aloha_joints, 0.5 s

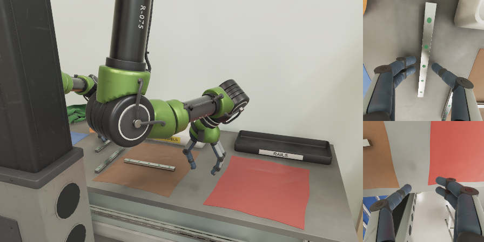R joints 28 -21 111 37 -107 69, 299 -266 102, 0 -1 -100, -2 -100 1, 49, tips 0 -34 146, 12 33 147, -12 32 147. L joints 8 18 55 40 -83 72, 539 212 20, -1 0 -100, -4 -100 0, 31, tips 0 25 145, 12 -24 147, -12 -24 147. Torso joints 835. Base. Camera -478 -460 566, 88 30 -37, 32 -95 0
[0.133, 0.307, 0.966, 0.690, -1.455, 1.251, 0.25, 0.000, 0.025, 0.145, 0.012, -0.024, 0.147, -0.012, -0.024, 0.147, 0.489, -0.364, 1.936, 0.639, -1.863, 1.199, 0.39, 0.000, -0.034, 0.146, 0.012, 0.033, 0.147, -0.012, 0.032, 0.147, 0.835, 0.000, 0.000, 0.000]

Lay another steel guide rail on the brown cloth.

[0.134, 0.312, 0.951, 0.691, -1.447, 1.243, 0.18, 0.000, 0.021, 0.145, 0.012, -0.019, 0.147, -0.012, -0.019, 0.147, 0.489, -0.364, 1.936, 0.639, -1.863, 1.199, 0.39, 0.000, -0.033, 0.146, 0.012, 0.033, 0.147, -0.012, 0.033, 0.147, 0.835, 0.000, 0.000, 0.000]
